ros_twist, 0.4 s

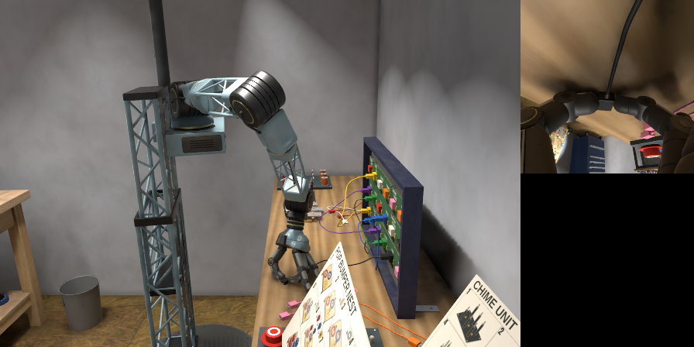R 349 -324 8, -24 -36 -90, 73 -68 7, 16, tips 0 -22 158, 30 118 162, 0 17 159, -30 107 171. Base. Camera 187 -1568 753, 7 96 -28, 100 -9 -5

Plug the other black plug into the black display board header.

twist: {linear: {x: 0.010, y: 0.003, z: 0.046}, angular: {x: 0.01, y: -0.02, z: 0.04}}
gripper: {position: 0.000}
thumb: {thumb_x: 0.000, thumb_y: 0.019, thumb_z: -0.010}
index: {index_x: 0.000, index_y: -0.008, index_z: 0.007}
middle: {middle_x: 0.000, middle_y: -0.028, middle_z: -0.016}
ring: {ring_x: 0.000, ring_y: -0.005, ring_z: 0.003}
cmd_vel: {linear: {x: 0.000, y: 0.000}, angular: {z: 0.000}}
